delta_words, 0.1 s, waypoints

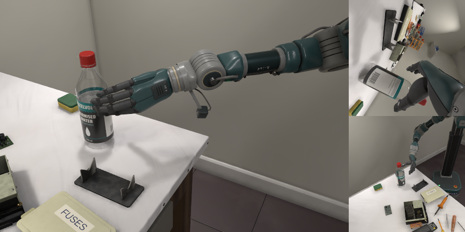R -137 393 657, -87 26 41, -42 2 -91, 96, tips 15 -13 123, 21 101 126, 4 106 126, -13 107 122, -28 105 102. Camera 538, 0 56 83, 100 0 0

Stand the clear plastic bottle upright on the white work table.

R right 15 up 12 near 7 tipright 1t500500500i500504498m500500500r500500500l500501499
